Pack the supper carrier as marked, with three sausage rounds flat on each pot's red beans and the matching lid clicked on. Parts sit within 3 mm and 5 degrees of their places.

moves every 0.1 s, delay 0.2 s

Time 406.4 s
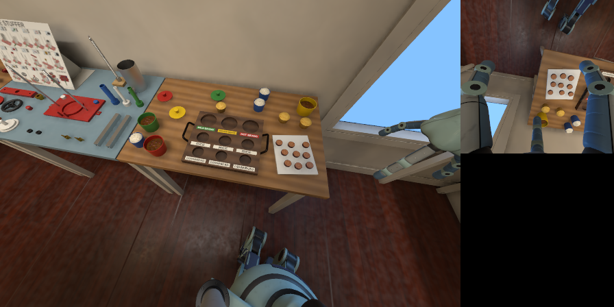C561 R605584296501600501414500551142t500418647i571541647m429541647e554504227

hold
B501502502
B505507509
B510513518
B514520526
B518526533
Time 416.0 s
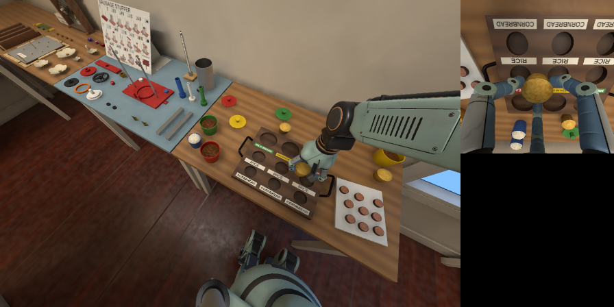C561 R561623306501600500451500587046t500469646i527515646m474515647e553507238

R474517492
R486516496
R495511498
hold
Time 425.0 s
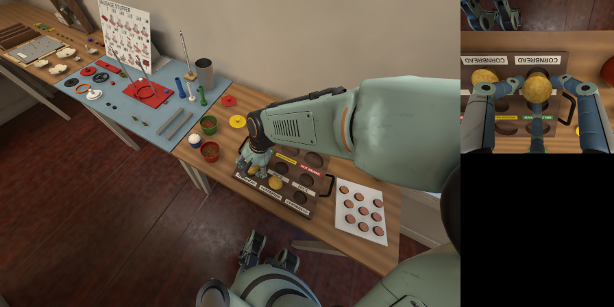C561 R520635314499600500452500588048t500468646i528516646m473516646e542513253

R500512499
R500506500i495499499
hold
hold
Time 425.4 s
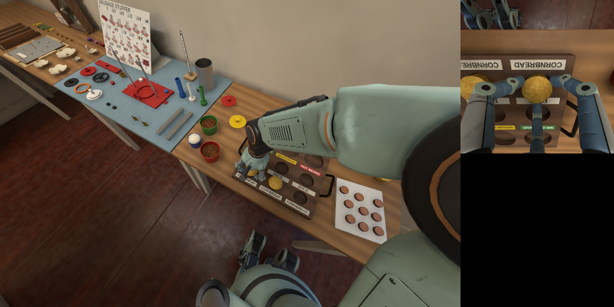C561 R520641314499600500452500588047t500468646i528516646m473516646e541515257

Ri496498499
hold
Rt500501500i498499500m502499500
R499501500t500501500i500501500m500500501
Rt500498500i502501500m498501500
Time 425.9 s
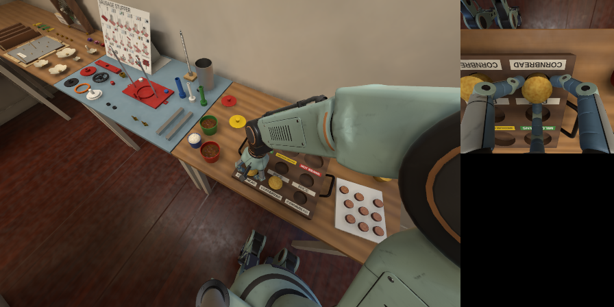C561 R520641314499600500452500588047t500468646i527516646m472516646e541516258

Rt500495500i504502500m496502500
Rt500488500i510505500m490506499
Ri509505500m491506500
R500495499i507504500m493504500
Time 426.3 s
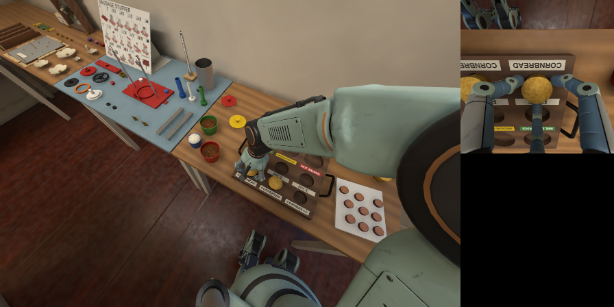C561 R520641314499600500452500588054t500465646i530518646m470517647e541516258

R500485499
R506476500500499500500t500499501
R518472500500497500500t500499501
R532477499500496500500
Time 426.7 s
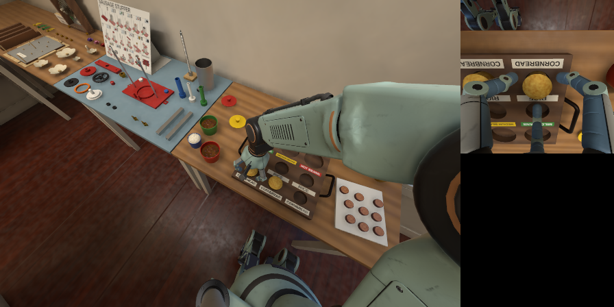C561 R520637313499600500452500587072t500456646i538522646m462522646e542515256

R545486499500495500500
R552494499500494499500
R553498499500494499500
R552500499500494500500
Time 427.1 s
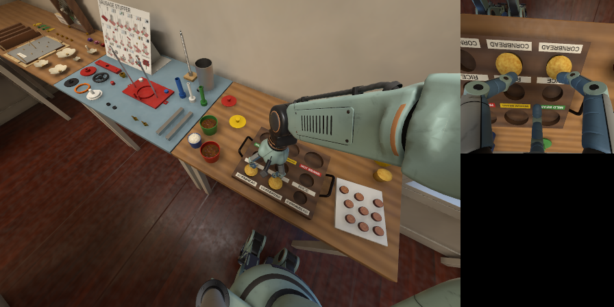C561 R536629313499600500446499584073t500455647i538522646m461522646e547511248

R553500499500493500500
R554500500500493499500
R553500500500494499500
R553500499500494499500
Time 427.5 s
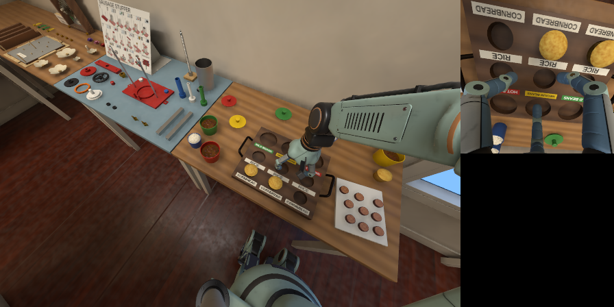C561 R559628312499600500438499578073t500455647i538522646m461522646e553510246

R553500499500494499500
R553501499500494499500
R553501499500494499500
R553500499500494499500
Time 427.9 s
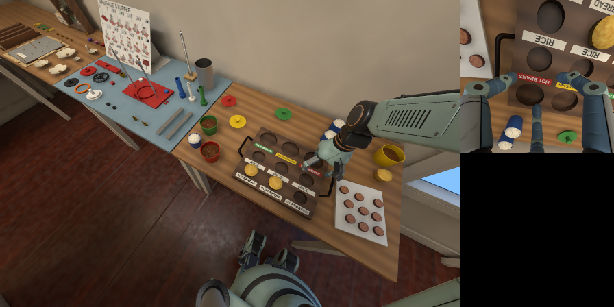C561 R582628312499600500431499572073t500455647i538522646m461522646e559512247

R554500499500493499500
R554501499500493499500
R553501499500494499500
R553500499500494499500
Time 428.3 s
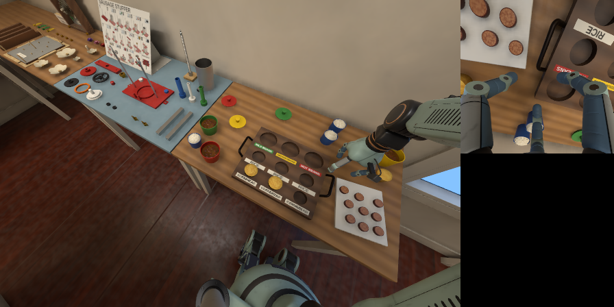C561 R606629311499600500424500565073t500455647i538522646m461522646e567515250

R553500499501494499500
R553500499501494499500
R554500499500494499500
R550500499500494500500
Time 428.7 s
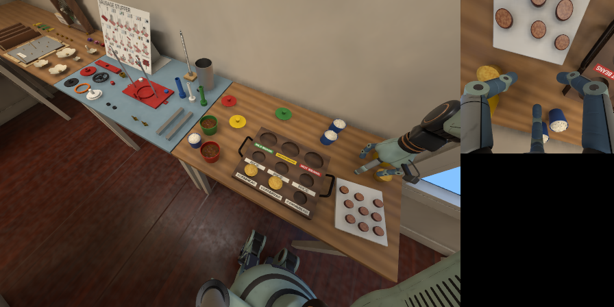C561 R629628310500600501418499558073t500455647i538522646m461522646e578521254

R544501499500495500500
R535501500500496499500
R523500500500497499500
R513500500
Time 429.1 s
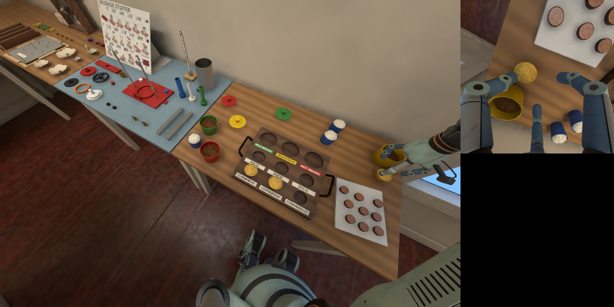C561 R650629310499600500414499551073t500455647i538522646m461522646e589530257

R505500500
hold
hold
R499503498500497500500
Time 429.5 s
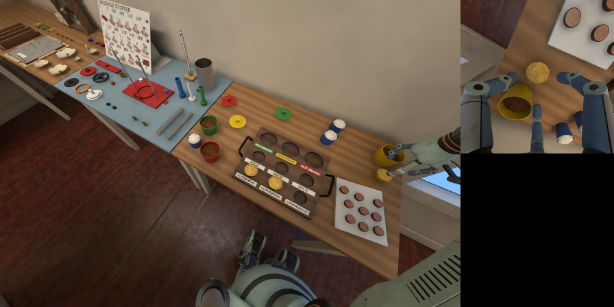C561 R655629310500600500413500549073t500455647i538522646m461522646e593534258

R499508495500495500500
R500518496500495500500
R500525498500496500500
R500526499
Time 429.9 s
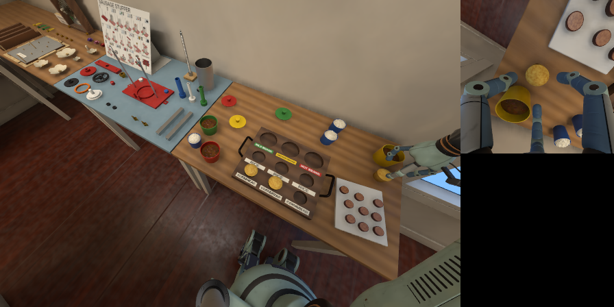C561 R655631308500600500411500545073t500455647i538522646m461522646e593534257

R500521500
R499515500
R500509500
hold
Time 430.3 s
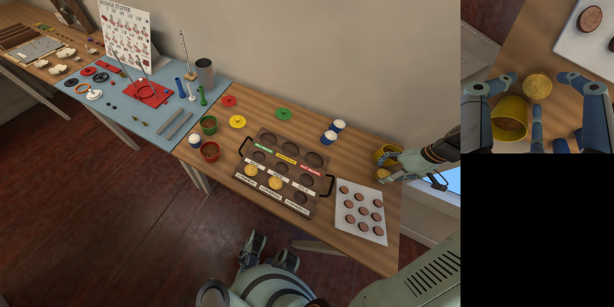C561 R655641308500600500409500542073t500455647i538522646m461522646e596537259

hold
hold
Rt500512500i490494500m510494500
hold
Rt500513500i490494500m510494500
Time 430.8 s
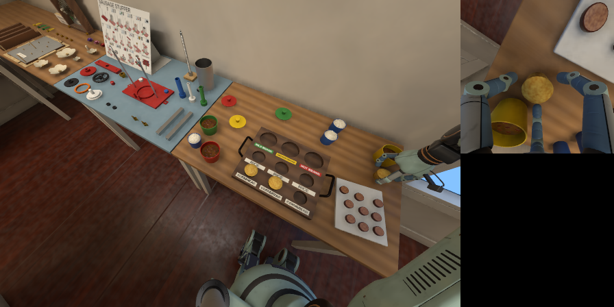C561 R655643308500600500409500542073t500455647i538522646m461522646e596538260

Rt500503499i497499499m503499499
Rt500505499i494497499m506497499
Rm506497498
R500495500t500505499
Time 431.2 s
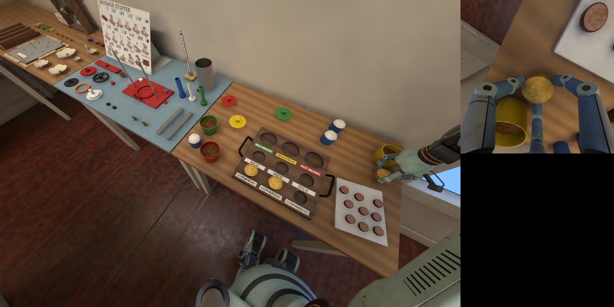C561 R655643308500600500409500542051t500467647i529517646m471517646e596538260

R500485500i495497499
R497473499500501500500m505497499
R492462498500502500500
R481462495500504500500
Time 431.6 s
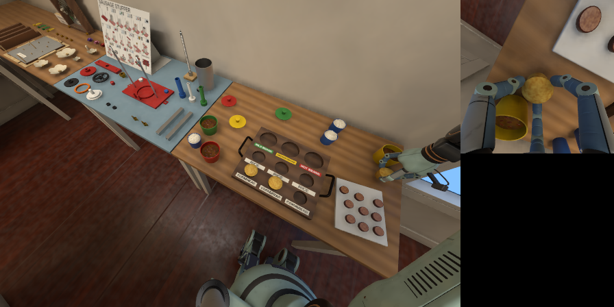C561 R654639308500600500410500543048t500469647i528516646m472516646e595537259

R466471492500507500500
R453481489500509500500
R449491487500510500500
R448496487499511500500
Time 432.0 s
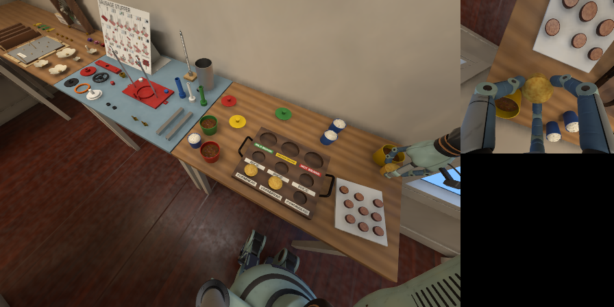C561 R643624305501600501413500550048t500469647i528516646m472516646e586526254

R449499487499510501500
R447500487500510501500
R448500487500511501500
R447499487499511501500
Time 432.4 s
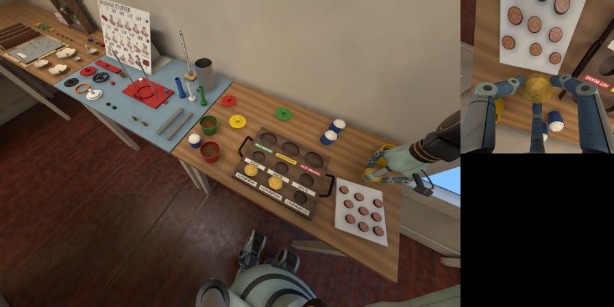C561 R621623300501600501422501563047t500469646i528516646m472516646e572515246

R447499487499510501500
R448500487500510500500
R448500487500510500500
R449501487500510501500
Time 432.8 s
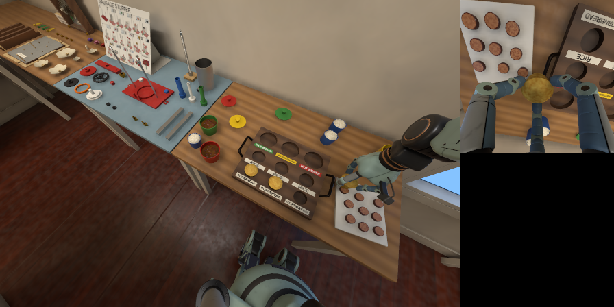C561 R598623294501600500433501574047t500469646i528516646m472516646e561508238

R448504487499511501500
R453509489499510501500
R461514491500508501500
R473516494500506501500
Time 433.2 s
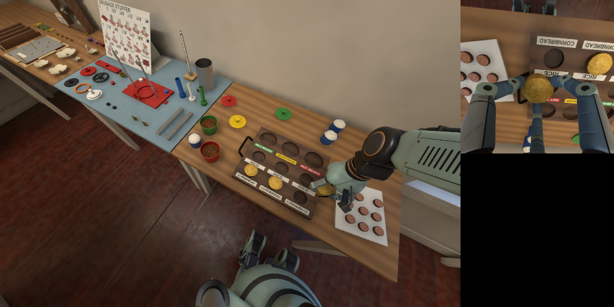C561 R575624289502600500446501584047t500469646i528516646m473516646e553504228

R485515497
R494511499500501501500
hold
R500501500t500503499i496496498m503497499
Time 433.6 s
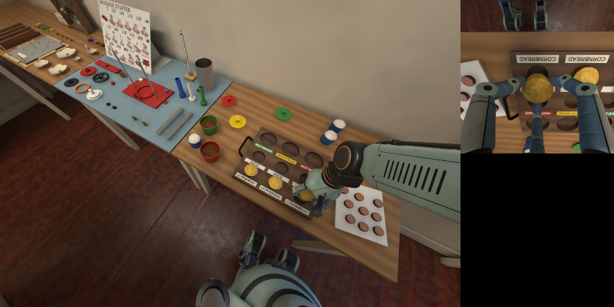C561 R565631287501600500452501588047t500469646i527516646m473516646e552504229

hold
hold
R501507500
R502515500
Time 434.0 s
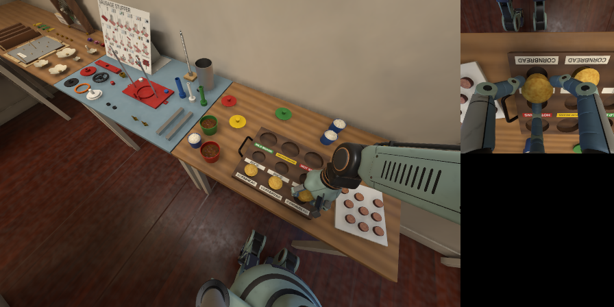C561 R565631287501600500452500588047t500469646i527515646m472515646e553505230

R501519500
R501519500
R500514500
R500508500
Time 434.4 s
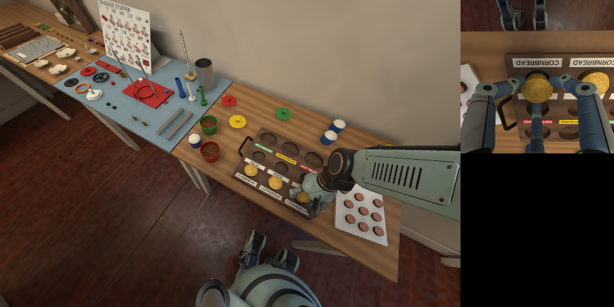C561 R565638287500600500452500588047t500469646i527515646m472515646e554506234

R500503500
hold
hold
hold
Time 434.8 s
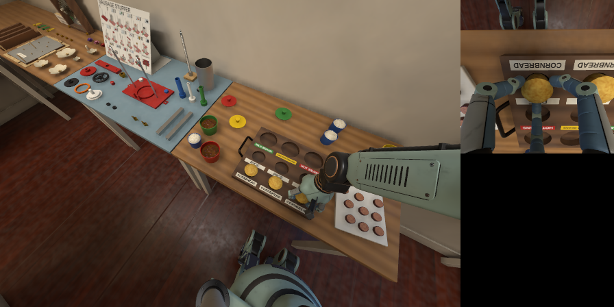C561 R565641287500600500452500588047t500469646i527515646m472515646e555507238

R500501500t500502500i498499500m502499500
Rt500499500i499500500m501500500
Rt500498500i502501500m498501500
Rt500496500i504502500m496502500
Rt500489500i510506500m490506500
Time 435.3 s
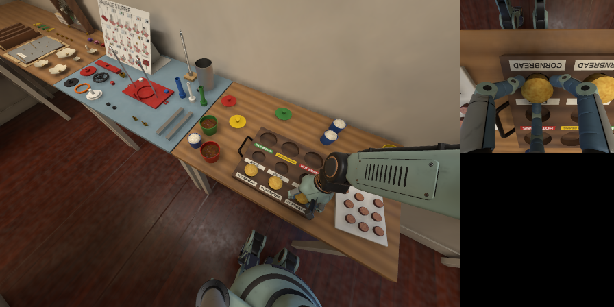C561 R565641287500600500452500588048t500468647i528515646m472515646e555507238

R500499500t500487500i511507500m489507500
R500490500m491506500
R501481502500499501500i505503500
R506475509500498501500t500498500
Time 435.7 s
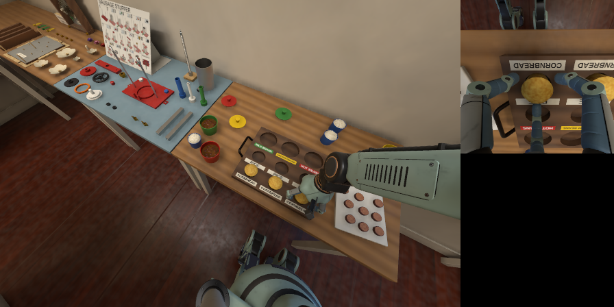C561 R565641287500600500452500588070t500456647i537521646m462521646e555507238

R513474519500497500500
R520481530500495500500
R526491538500493500500
R529497542500492500500
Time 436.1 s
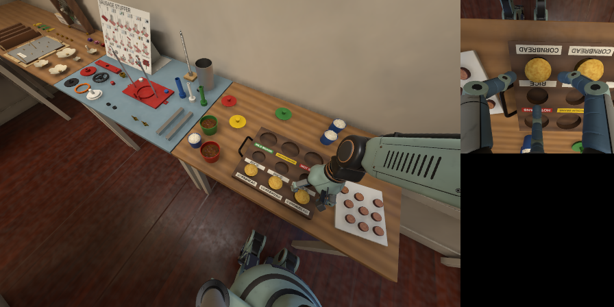C561 R569630293500600500449500586077t500453647i540523646m459523646e554506233

R529499543500492500500
R529500542500493500500
R529500542501493499500
R529501542501493499500
